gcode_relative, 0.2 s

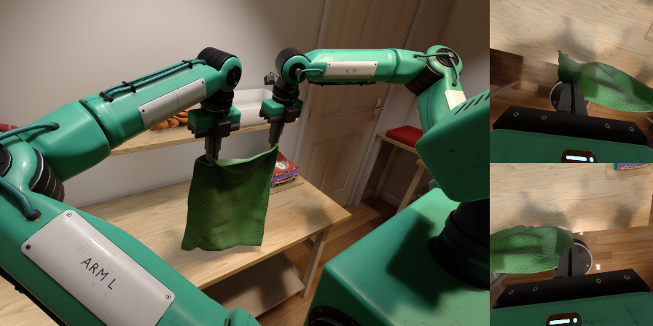R 532 -100 461, 14 -1 -99, 1 -100 1, 3. L 530 105 461, 14 0 -99, 0 -100 0, 4. Base. Camera 55 356 757, 69 -52 -51, -57 -82 7

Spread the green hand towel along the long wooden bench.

T1 G91 G1 X-8.7 Y-1.2 Z-19.5 A0.0 B0.1 C-0.6 S0.0
T2 G91 G1 X-7.5 Y2.3 Z-18.5 A0.0 B0.1 C-0.5 S0.0
